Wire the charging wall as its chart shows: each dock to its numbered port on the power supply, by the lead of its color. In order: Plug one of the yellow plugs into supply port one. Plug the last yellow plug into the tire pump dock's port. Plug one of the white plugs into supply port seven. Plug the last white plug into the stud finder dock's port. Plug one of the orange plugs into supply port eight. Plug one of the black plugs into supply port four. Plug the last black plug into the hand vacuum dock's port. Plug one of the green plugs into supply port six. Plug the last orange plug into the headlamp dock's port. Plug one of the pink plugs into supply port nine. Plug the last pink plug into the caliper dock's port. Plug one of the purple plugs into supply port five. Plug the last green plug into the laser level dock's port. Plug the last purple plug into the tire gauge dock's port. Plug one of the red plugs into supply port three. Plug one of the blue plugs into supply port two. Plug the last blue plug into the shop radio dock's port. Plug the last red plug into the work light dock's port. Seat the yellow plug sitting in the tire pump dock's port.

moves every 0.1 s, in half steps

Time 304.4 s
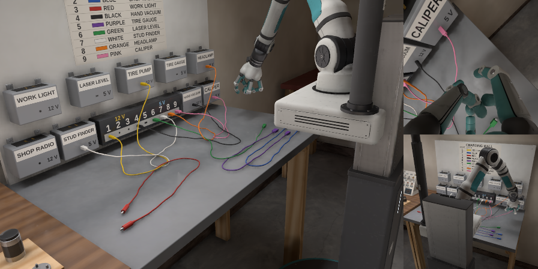C521 R544602645466589531558546433039t500528600i522493646m516522609r484522608l479493647e586471559

R519500481
hold
R503500499498500499500
R501500498
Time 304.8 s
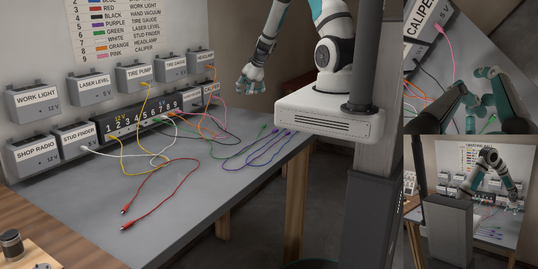C521 R546602643467589530557545431039t500528599i522493646m516522609r484522608l479493647e587470558

hold
B499500500
B491503500
B477508500
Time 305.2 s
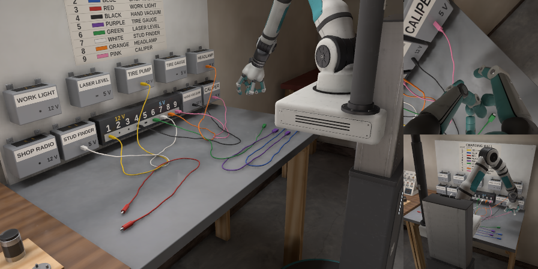C521 R547603641467590530557544431039t500528600i522493646m516522609r484522608l479493647e588470557

B464513499
B457515499
B459514499
B469510500
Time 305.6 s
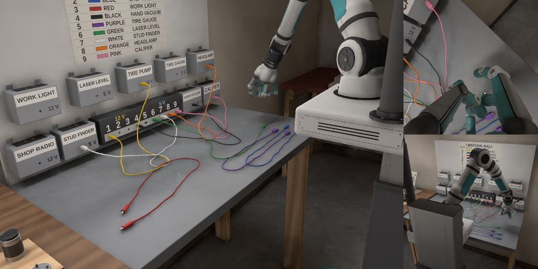C521 R559601624467589530556545431039t500528599i522493646m516522609r484522608l479493647e598470541

B484505500
hold
hold
hold
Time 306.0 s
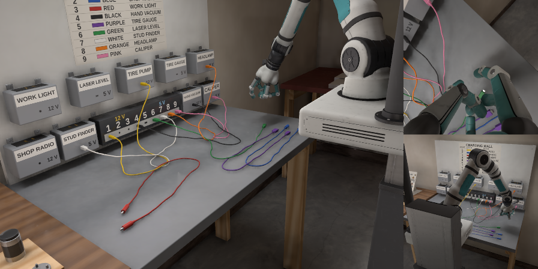C521 R559602623467589530557544431039t500528600i522493646m516522609r484522608l479493647e600470538

hold
hold
hold
hold
